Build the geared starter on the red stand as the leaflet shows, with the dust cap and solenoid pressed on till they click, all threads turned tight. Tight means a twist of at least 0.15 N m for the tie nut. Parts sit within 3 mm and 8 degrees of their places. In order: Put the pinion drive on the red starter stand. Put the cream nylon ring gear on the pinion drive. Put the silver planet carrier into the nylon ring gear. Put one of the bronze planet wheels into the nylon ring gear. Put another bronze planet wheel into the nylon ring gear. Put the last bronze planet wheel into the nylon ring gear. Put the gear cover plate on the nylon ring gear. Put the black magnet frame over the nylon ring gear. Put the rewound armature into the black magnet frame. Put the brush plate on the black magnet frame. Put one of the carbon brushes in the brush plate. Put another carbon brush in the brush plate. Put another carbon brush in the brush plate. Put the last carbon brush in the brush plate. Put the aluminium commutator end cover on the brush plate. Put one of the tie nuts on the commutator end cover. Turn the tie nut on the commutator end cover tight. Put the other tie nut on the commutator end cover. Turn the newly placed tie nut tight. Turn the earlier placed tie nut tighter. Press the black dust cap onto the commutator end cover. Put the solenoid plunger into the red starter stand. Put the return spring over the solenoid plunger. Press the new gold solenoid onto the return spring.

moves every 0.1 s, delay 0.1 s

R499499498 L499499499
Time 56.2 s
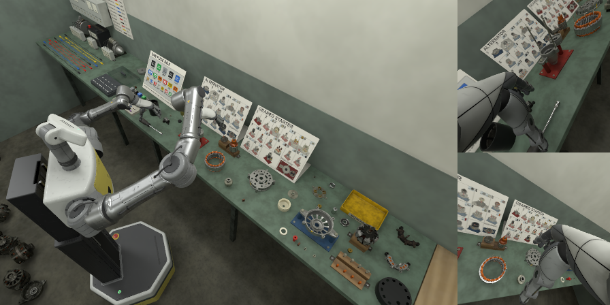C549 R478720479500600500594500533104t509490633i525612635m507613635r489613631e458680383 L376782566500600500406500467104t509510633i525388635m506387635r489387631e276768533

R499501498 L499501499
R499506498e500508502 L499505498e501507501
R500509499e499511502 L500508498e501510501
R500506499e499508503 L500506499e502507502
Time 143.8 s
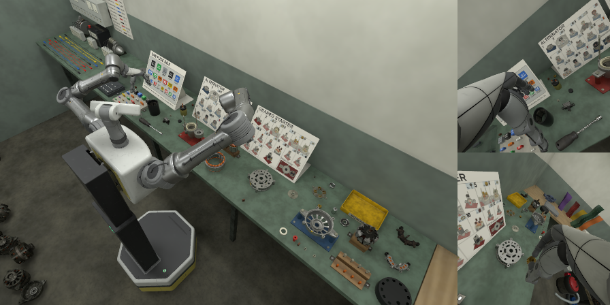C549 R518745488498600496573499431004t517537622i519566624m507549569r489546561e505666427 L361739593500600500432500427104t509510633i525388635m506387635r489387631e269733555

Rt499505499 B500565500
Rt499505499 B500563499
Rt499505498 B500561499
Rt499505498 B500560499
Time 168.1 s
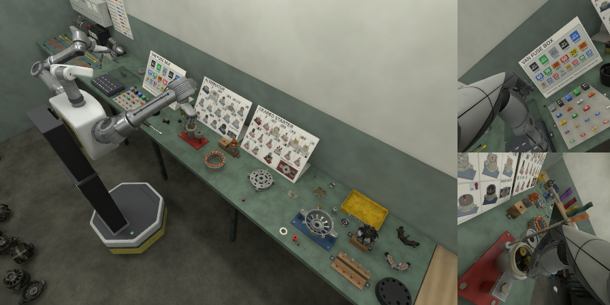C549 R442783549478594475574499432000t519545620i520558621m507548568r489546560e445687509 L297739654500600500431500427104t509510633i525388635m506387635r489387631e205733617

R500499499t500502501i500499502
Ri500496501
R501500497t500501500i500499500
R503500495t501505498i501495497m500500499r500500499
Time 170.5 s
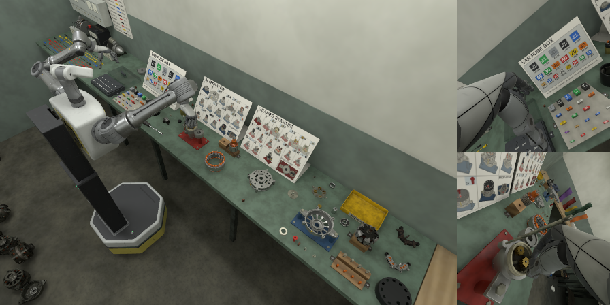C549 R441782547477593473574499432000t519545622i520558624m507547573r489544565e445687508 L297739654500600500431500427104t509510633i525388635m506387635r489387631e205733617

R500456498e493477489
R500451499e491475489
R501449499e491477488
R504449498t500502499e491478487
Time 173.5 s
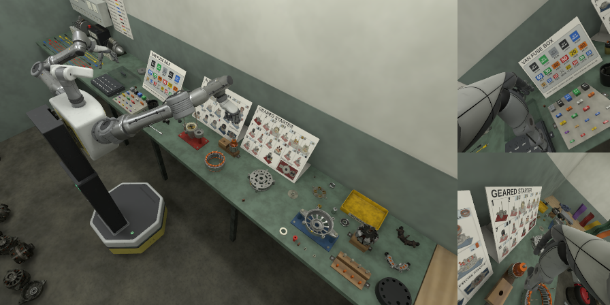C549 R509756530498600496583499445018t516527622i517574624m507547580r489543572e450681472 L297739654500600500431500427104t509510633i525388635m506387635r489387631e205733617

B500498500
B500494500
B500488500
B500481500
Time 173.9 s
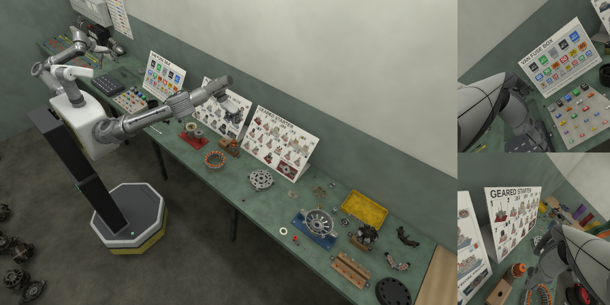C549 R510756529498600495583499445018t516527622i517574624m507547580r489543572e450681471 L298739653500600500431500427104t509510633i525388635m506387635r489387631e206733616

R502501496 B500473500
B500467500
B500462500
B499456500
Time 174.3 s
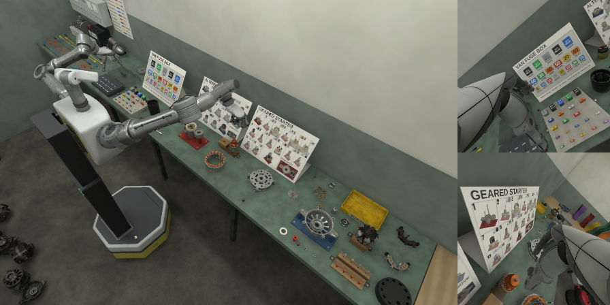C549 R520756520498600496583499445018t516527622i517574624m507547580r489543572e459681463 L308739644500600500431500427104t509510633i525388635m506387635r489387631e214733608

B499451500
B500446500
B500442500
B500437501
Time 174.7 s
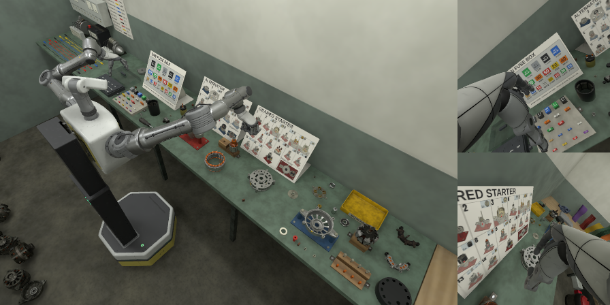C549 R535756505498600496583499445018t516527622i517574624m507547580r489543572e474681449 L323739629500600500431500427104t509510633i525388635m506387635r489387631e229733594

B500435500
B499432500
B499430500
B500430500
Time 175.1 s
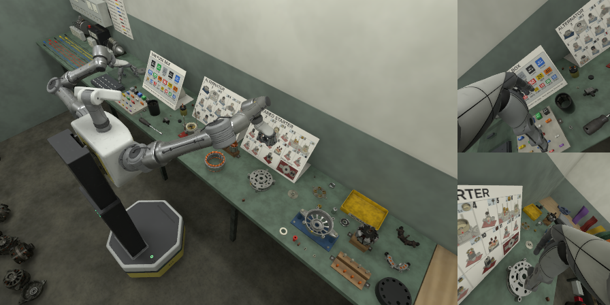C549 R557756485498600495583499445018t516527622i517574624m507547580r489543572e494681429 L345739608500600500431500427104t509510633i525388635m506387635r489387631e250733574

B500429500
B499428500
B499429500
B500430500
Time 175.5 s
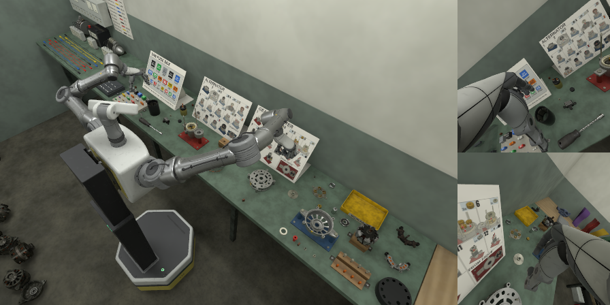C549 R580756463498600496583499445018t516527622i517574624m507547580r489543572e517681407 L368739586500600500431500427104t509510633i525388635m506387635r489387631e272733552

B500433501
B499435501
B499438500
B500442500
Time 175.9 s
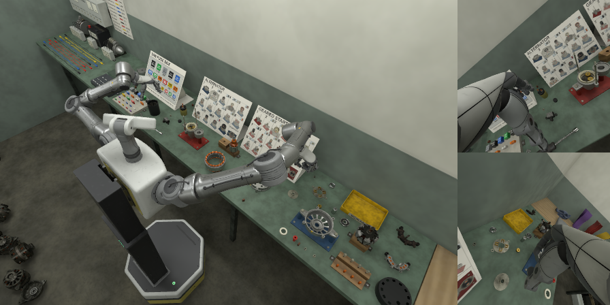C549 R601756442498600496584499445018t516527622i517574624m507547580r489543572e539681387 L389739566500600500431500427104t509510633i525388635m506387635r489387631e294733531

B500447500
B500451500
B500456500
B500461500
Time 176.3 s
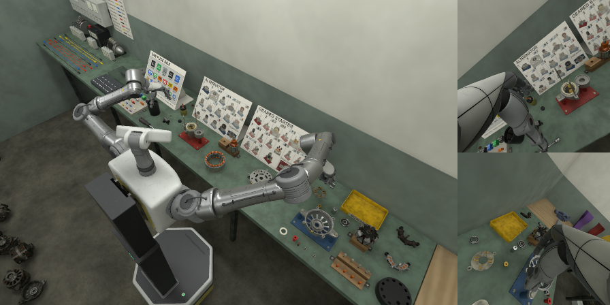C549 R618756426498600496584499445018t516527622i517574624m507547580r489543572e556681370 L406738550500600500431500427104t509510633i525388635m506387635r489387631e311733514

B500468500
B500474500
B499480500
B499487500
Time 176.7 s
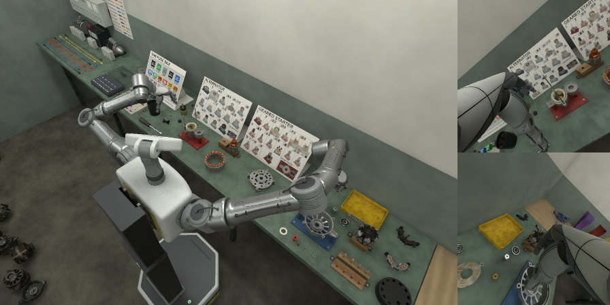C549 R628756417498600496584499445018t516527622i517574624m507547580r489543572e567681360 L415738540500600500431500427104t509510633i525388635m506387635r489387631e322733504

B500494500
hold
hold
hold
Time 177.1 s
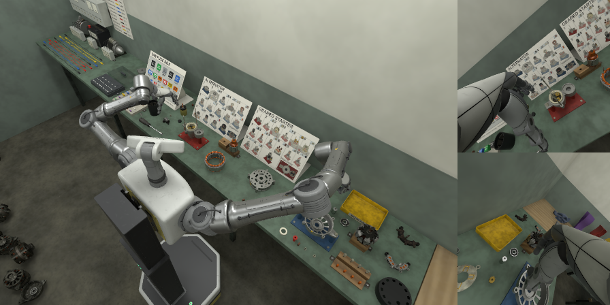C549 R629756416498600496584499445018t516527622i517574624m507547580r489543572e570681357 L417739539500600500431500427104t509510633i525388635m506387635r489387631e324733502

hold
hold
R499511502
R499523506500499500500
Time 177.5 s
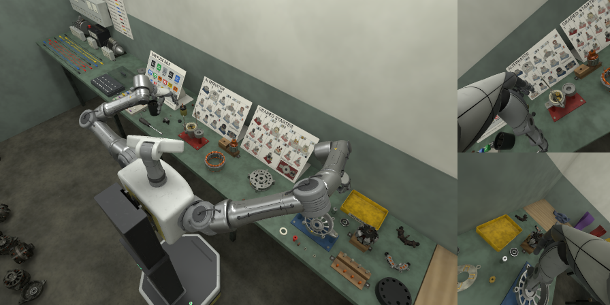C549 R629756416498600496584499445018t516527622i517574624m507547580r489543572e569681357 L417739539500600500431500427104t509510633i525388635m506387635r489387631e324733502

R499533510
R498540511501499500500
R498545509501499499500
R498547506
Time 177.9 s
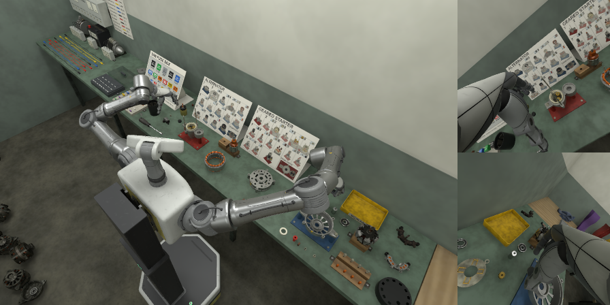C549 R629773421498600496584499446018t516527622i517574624m507547580r489543572e572687363 L417739539500600500431500427104t509510633i525388635m506387635r489387631e324733502

R499547502
R499547500e506524516
R499544499e505523515
R499539499e504522513
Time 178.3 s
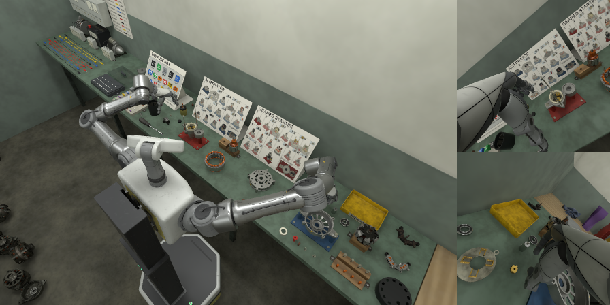C549 R628794422499600496584499447018t516527622i517574624m507547580r489543572e575697370 L417739539500600500431500427104t509510633i525388635m506387635r489387631e324733502

R499531499e503519511
R500523498e502515508
R500512499
hold
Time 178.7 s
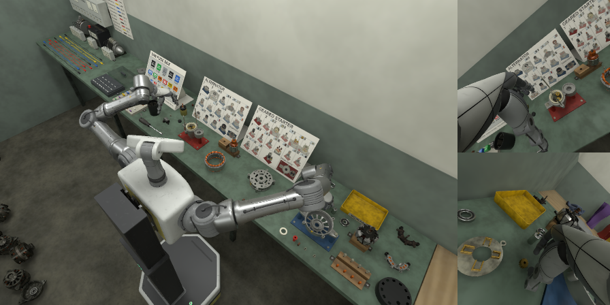C549 R628807422499600496584499446018t516527622i517574624m507547580r489543572e576705374 L417739539500600500431500427104t509510633i525388635m506387635r489387631e324733502

hold
hold
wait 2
R501505501
R502511504
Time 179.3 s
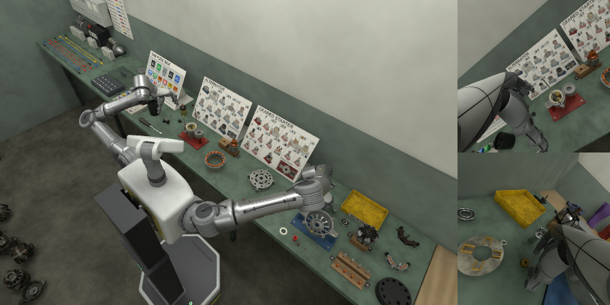C549 R628807422499600496584499446018t516527622i517574624m507547580r489543572e577705374 L417739539500600500431500427104t509510633i525388635m506387635r489387631e324733502

R501513503500499501500
R501511501
R500505499
hold
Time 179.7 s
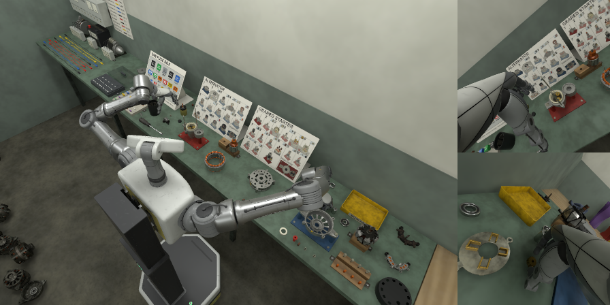C549 R629812424498600496585500447018t516527622i517574624m507547580r489543572e577709377 L417739539500600500431500427104t509510633i525388635m506387635r489387631e324733502

hold
Rt500501500i500498500
Rt501505500i501495500
R500500499i501495500
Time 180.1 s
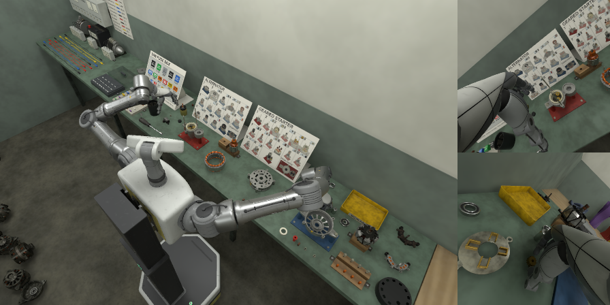C549 R629812424498600496585499447015t516528622i518572624m507547580r489543572e577709377 L417739539500600500431500427104t509510633i525388635m506387635r489387631e324733502

Rt501505500i501494500
Rt500504500i500495500
Rt500504500i500494500
Rt501504500i501494499
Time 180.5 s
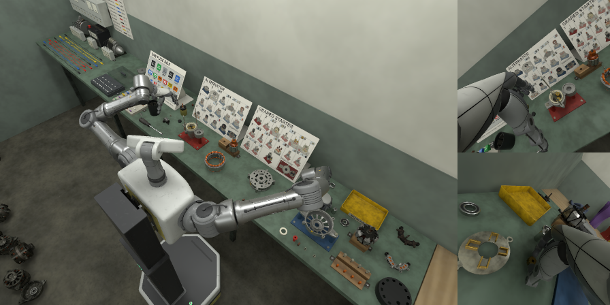C549 R629812424498600496585499447007t517534622i518567624m507547580r489543572e577710377 L417739539500600500431500427104t509510633i525388635m506387635r489387631e324733502

Rt500501500i500498499
Rt500504498i501495497m500500499r500500499
Rt500505498m500500497r500500497
Ri501495498m500500497
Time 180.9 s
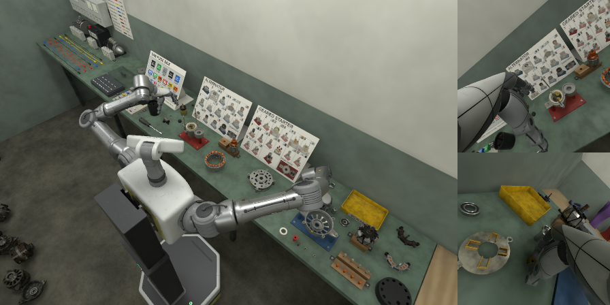C549 R629812424498600496585499447005t517535622i519564623m507547579r489543570e577709377 L417739539500600500431500427104t509510633i525388635m506387635r489387631e324733502

R500499499t500505499m500500497r500500497
R500498499t500505499m500500497r500501497
hold
R499498499t500506498r500501498
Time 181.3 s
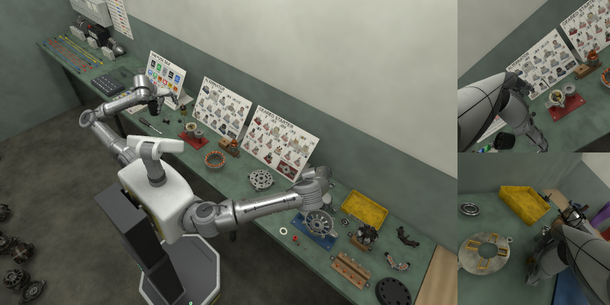C549 R629812424498600496585499447005t517535622i519564623m507547575r489544567e577709377 L417739539500600500431500427104t509510633i525388635m506387635r489387631e324733502

Rt501507498i501494498m500501498
R500498499t501507498m500500497r500501497
R500498499t500505498i500495498m500500497
R500498499m500501497r500501497
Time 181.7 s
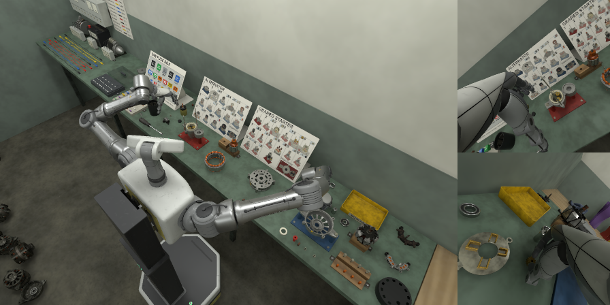C549 R629811424498600496585499447004t517536622i519564624m507547572r489545564e577709377 L417739539500600500431500427104t509510633i525388635m506387635r489387631e324733502

R499498499
R499497499
hold
R500499499
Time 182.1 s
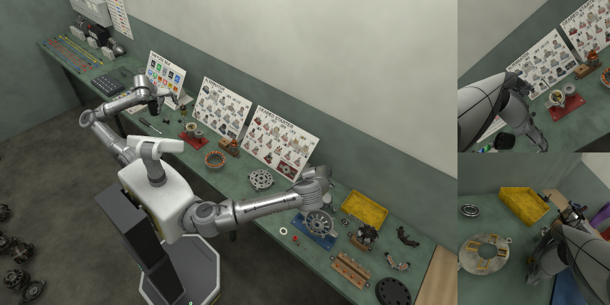C549 R629811424498600496585499447005t517535622i518564624m507548570r489546562e577708376 L417739539500600500431500427104t509510633i525388635m506387635r489387631e324733502

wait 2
R499486499
R498471499500501500500
R495459499500502500500t500505499
R492453499500503500500t500505499
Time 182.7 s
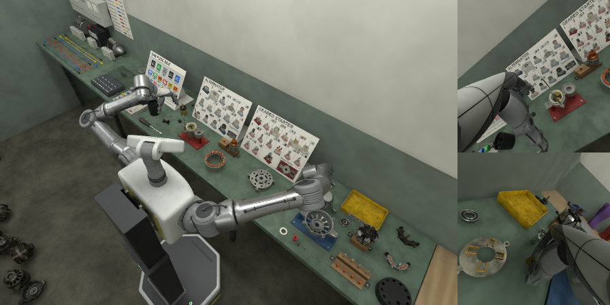C549 R629805424498600496585499447005t517535622i518564624m507548570r489546562e576705375 L417739539500600500431500427104t509510633i525388635m506387635r489387631e324733502

R490450500500505500500t500506498i501494497m500500499r500500499
R488448500500506500500t500507498i501493497
R488448501500506500500t501508497i502492496m500500498r500501499e491473496
R488448500499506500500t501509497i502491496e490474498
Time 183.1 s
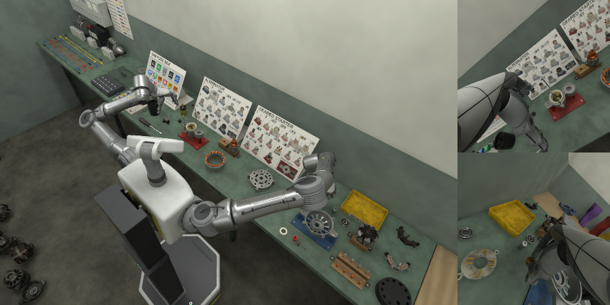C549 R625784424499600497581499441005t517536622i519564624m507548569r489546561e574693369 L416739539500600500431500427104t509510633i525388635m506387635r489387631e324733502

R487448500499505501500t501510496i502489495e491477498
R487449500500505501500t501510496e491479498
R489453500500505500500t501511496
R490458500499505500500t501511497
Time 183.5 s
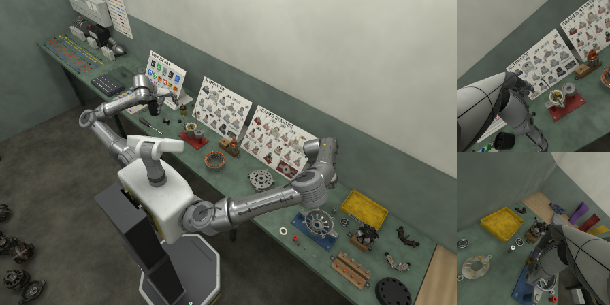C549 R619761424499600497576499435004t517536622i519564624m507548568r489547561e569682366 L417739539500600500431500427104t509510633i525388635m506387635r489387631e324733502

R492467500499504501500
R494476500499503501500t501511496
R497487499
Rt500507497i501492497
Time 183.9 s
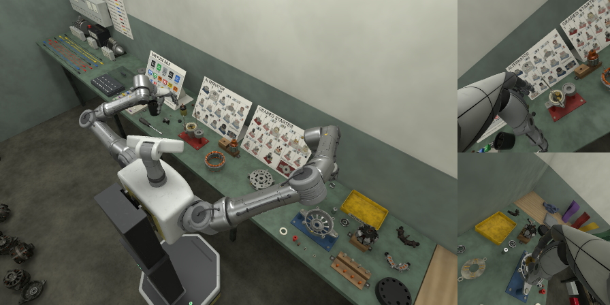C549 R616746425498600496572499430004t517536622i519564624m507548568r489547561e566676366 L416739539500600500431500427104t509510633i525388635m506387635r489387631e324733502

R500499498500500500500t500504498i501495498
Rm500500501
Rr500499501
Rt500505499
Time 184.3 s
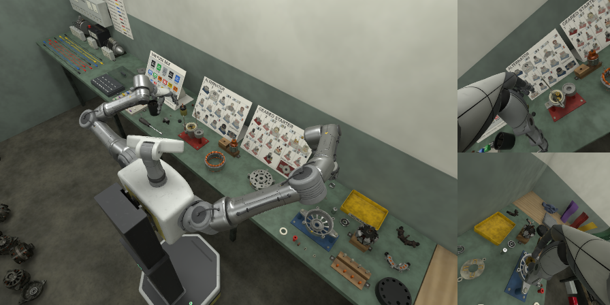C549 R616746425498600496572499430004t517536622i519564624m507548568r489547561e566676366 L417739539500600500431500427104t509510633i525388635m506387635r489387631e324733502

B500501500
B499505500
B499510500
B499515500
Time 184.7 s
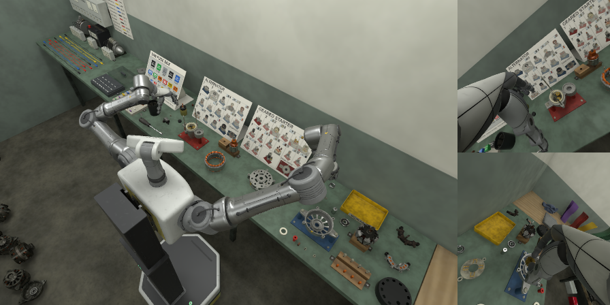C549 R615746425498600496572499430004t517536622i519564624m507548569r489546561e566676366 L416739539500600500431500427104t509510633i525388635m506387635r489387631e323733502

B498520501
B497526501
B496531501
B496535501
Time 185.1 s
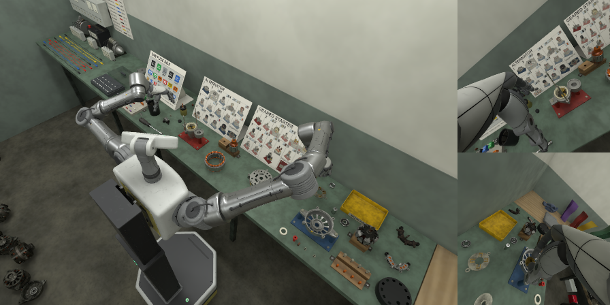C549 R608746431498600496572499430004t517536622i519564624m507548569r489546561e559676372 L409739545500600500432500427104t509510633i525388635m506387635r489387631e316733507

B496540501
B495545501
B495548501
B494552501
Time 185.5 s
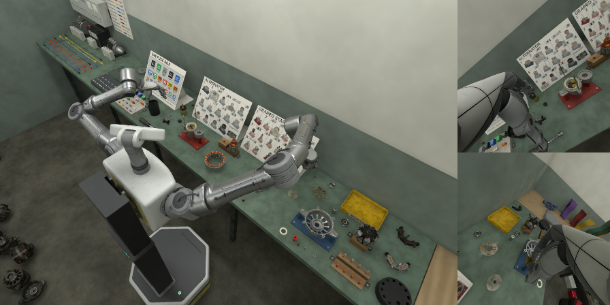C549 R594746442498600496572499431004t517536622i519564624m507548569r489546561e545676383 L394739555500600500432500427104t509510633i525388635m506387635r489387631e302733518

B494556501
B493559501
B493562502
B493564502
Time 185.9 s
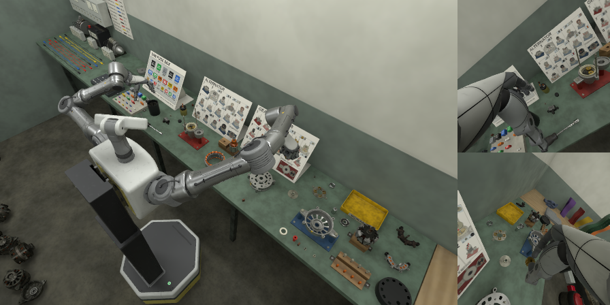C549 R574746457498600496572499431004t517536622i519564624m507548569r489546561e525676398 L374739570500600500432500427104t509510633i525388635m506387635r489387631e282733532

B493566502
B492569502
B492570501
B492571501
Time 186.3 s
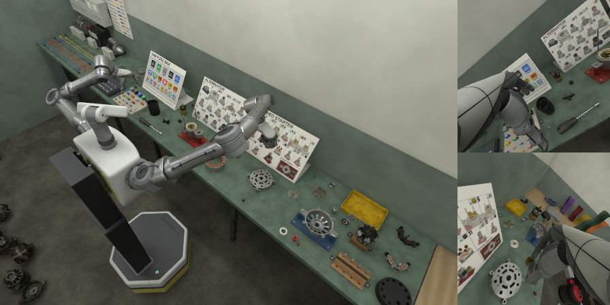C549 R550746476498600496573499431004t517536622i519564624m507548569r489546561e502676416 L350739587500600500432500426104t509510633i525388635m506387635r489387631e258733549

B492571502
B492572502
B492572502
B492572502
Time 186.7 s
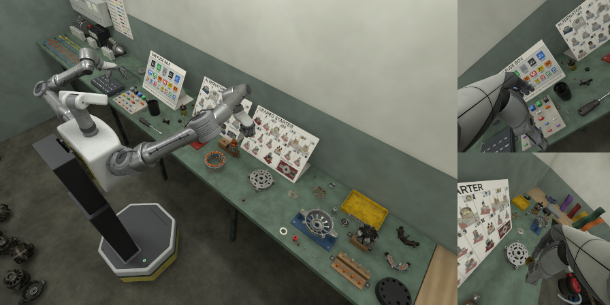C549 R524745495498600496573499432004t517536622i519564624m507548569r489546561e476676435 L323739606500600500433500426104t509510633i525388635m506387635r489387631e231733567

B492570502
B492569502
B493568502
B493565501
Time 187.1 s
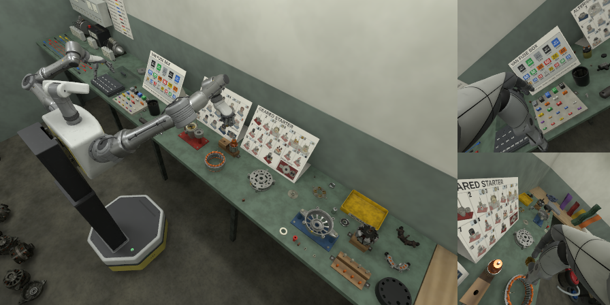C549 R495745517498600496574499432004t517536622i519564624m507548569r489546561e444676460 L293739627500600500433500426104t509510633i525388635m506387635r489387631e199733589

B493562501
B493560502
B494558502
B494554501
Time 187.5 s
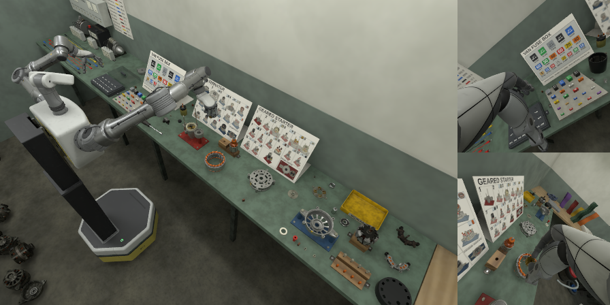C549 R475746532498600496574499432004t517536622i519564624m507548569r489546561e428676472 L273739641500600500434500425104t509510633i525388635m506387635r489387631e182733601

B494550501
B495547501
B496542501
B496538501
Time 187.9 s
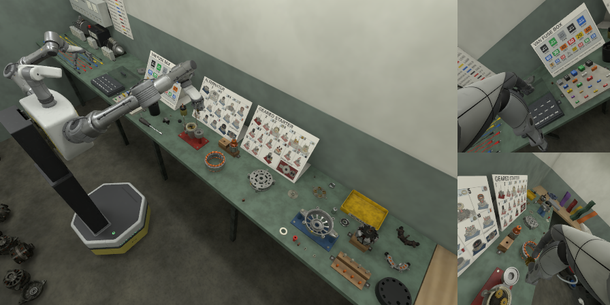C549 R456745546498600496574499433004t517536622i519564624m507548569r489546561e409676485 L253739654500600500434500425104t509510633i525388635m506387635r489387631e163733613

B496533501
B497528500
B498523500
B498518501
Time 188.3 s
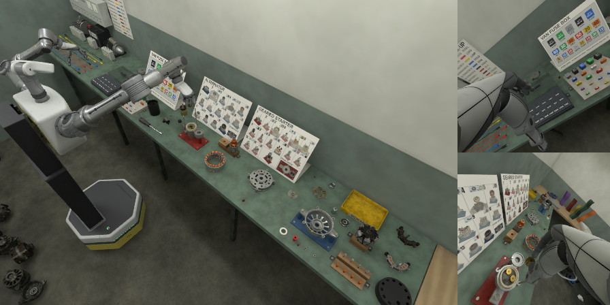C549 R443745556498600496574499433004t517536622i519564624m507548569r489546561e395676496 L240739663500600500434500425104t509510633i525388635m506387635r489387631e148733623

B498512501
B499507500
hold
hold
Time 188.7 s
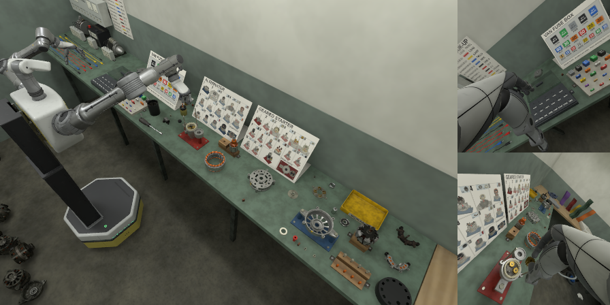C549 R439745559498600496574499433004t517536622i519564624m507548569r489546561e392676498 L236739666500600500434500425104t509510633i525388635m506387635r489387631e145733625

hold
hold
hold
R505509494500501500500
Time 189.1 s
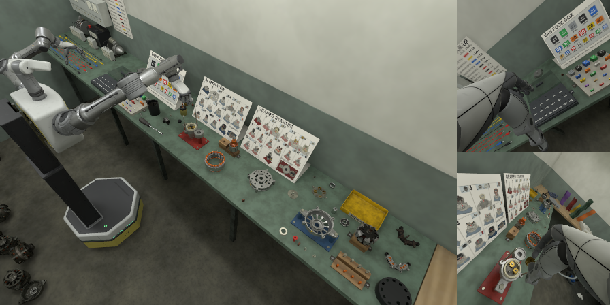C549 R439746559498600496574499433004t517536622i519564624m507548569r489546561e392676498 L236739666500600500434500425104t509510633i525388635m506387635r489387631e145733625

R511521490
R509531492
R504536496
R500539498m500500501
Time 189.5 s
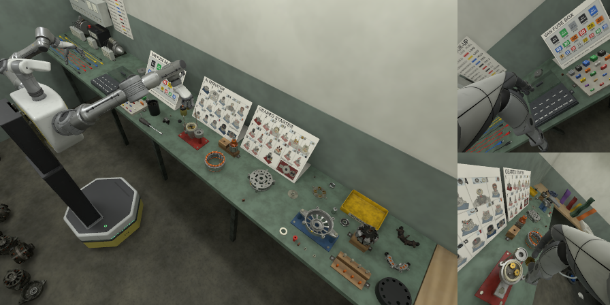C549 R442754556498600496574499432004t517536622i519564624m507548569r489546561e394679498 L236739666500600500434500425104t509510633i525388635m506387635r489387631e145733625

R498539499t501506498i501494498
R499538499t501507497i501493497m500500499r500501499
R500536498t501508497i501492496
R500530498t501509497i502491496
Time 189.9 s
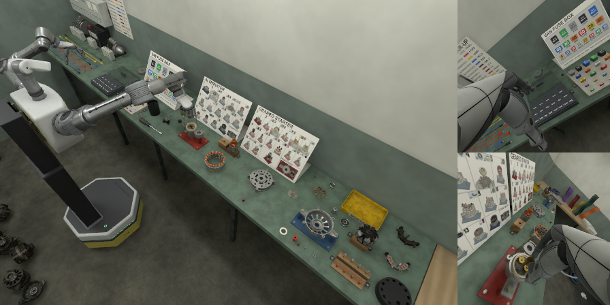C549 R442771556498600496574499432004t517536622i519564625m507548569r489546561e397687501 L236739666500600500434500425104t509510633i525388635m506387635r489387631e145733625

R499522499t501510496i502490495e502509509
R499511499t501509497
Rt501510497
Rt501509497
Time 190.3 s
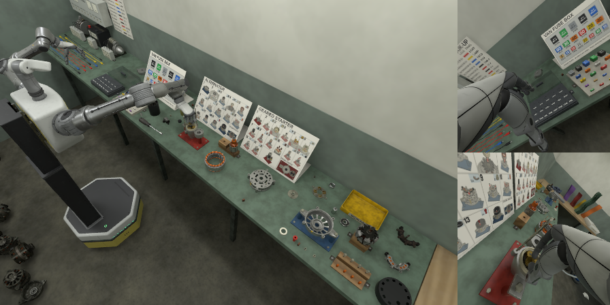C549 R442782556498600496574499432004t517536622i519564625m507548568r489547561e398691503 L236739666500600500434500425104t509510633i525388635m506387635r489387631e145733625

Rt501506498i501494497
R500500498t501505498i501495497
R500501497502500499500m500500501
R499502495503500497500i501495498r500499501
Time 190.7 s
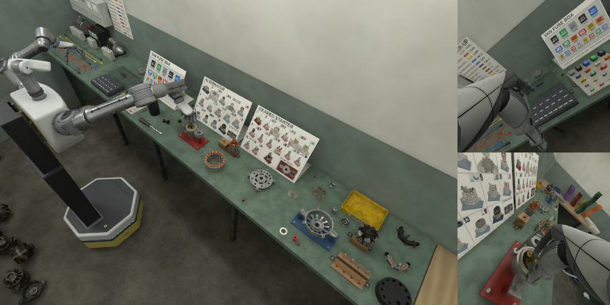C549 R442782556498600496574499432004t517536622i519564624m507548568r489547561e398691503 L236739666500600500434500425104t509510633i525388635m506387635r489387631e145733625

R499503495503501497500
R499503497
R499504498
R500504499
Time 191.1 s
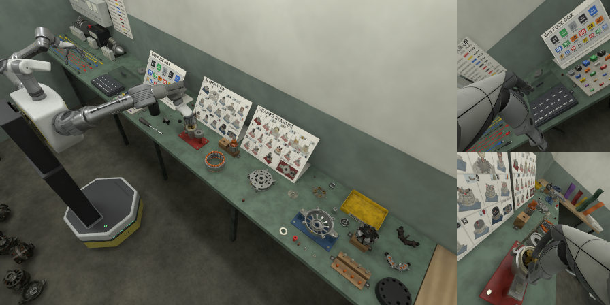C549 R442784555501600500573499432004t517536622i519564625m507548569r489546561e399691501 L236739666500600500434500425104t509510633i525388635m506387635r489387631e145733625

R500504499
R499504499
hold
hold
